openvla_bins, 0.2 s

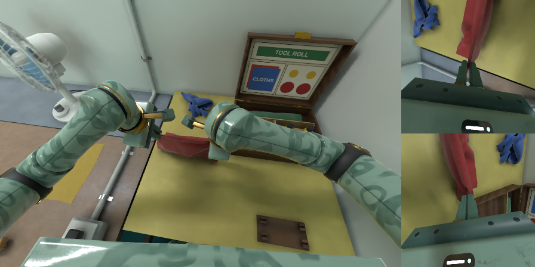R 47 30 491, -3 20 98, 14 -97 21, 2. L -135 1 489, 14 24 96, -14 96 -22, 8. Base. Head 3 54. Camera 1329, 0 -58 -81

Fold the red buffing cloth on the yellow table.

126 141 129 120 127 129 1 127 143 128 121 127 129 15 128 128 128 128 128
